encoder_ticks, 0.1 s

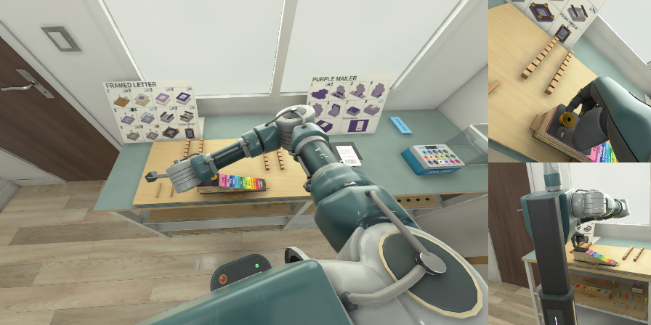R joints 74 18 -103 109 34 -93 112, 473 48 897, 0 0 -100, 97 -25 0, 15, tips 14 26 124, 15 66 125, 7 45 69, -10 42 62, -21 40 56. Torso joints 758. Base. Head -18 56. Camera 121 -24 1467, 53 -17 -83, -31 -95 0
2885,2253,881,3292,2440,991,3326,15,14,26,124,15,66,125,7,45,69,-10,42,62,-21,40,56,758,0,0,2048,1840,2685

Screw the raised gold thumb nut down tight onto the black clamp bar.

2885,2253,881,3291,2440,991,3325,16,7,26,124,22,67,125,7,45,68,-10,42,62,-21,40,56,758,0,0,2048,1841,2685
